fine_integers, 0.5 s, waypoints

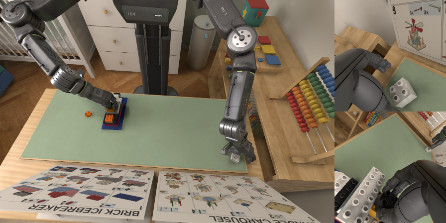R 431 -137 112, -1 2 -100, -1 100 2, 24, tips 12 20 104, 20 55 105, 4 57 105, -8 36 47, -18 35 43. L 615 446 44, 0 0 -100, -37 -93 0, 81, tips 13 9 103, 20 -88 105, 6 -89 105, -8 -34 55, -18 -33 50. Base. Camera 803 132 700, -51 0 -86, -5 100 3
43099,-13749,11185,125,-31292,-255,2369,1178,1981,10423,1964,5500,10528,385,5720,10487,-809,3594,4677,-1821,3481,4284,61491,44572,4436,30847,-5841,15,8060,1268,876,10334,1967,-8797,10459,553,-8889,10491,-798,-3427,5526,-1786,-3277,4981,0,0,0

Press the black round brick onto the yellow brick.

43021,-13830,11066,142,-31257,-226,3159,1169,1492,10434,1990,5986,10538,412,6160,10511,-816,3609,4651,-1759,3405,4343,61642,44507,2903,30853,-5850,2,3679,1276,-1784,10441,1964,-6506,10565,549,-6458,10534,-799,-3429,5533,-1744,-3286,4908,-21,16,0
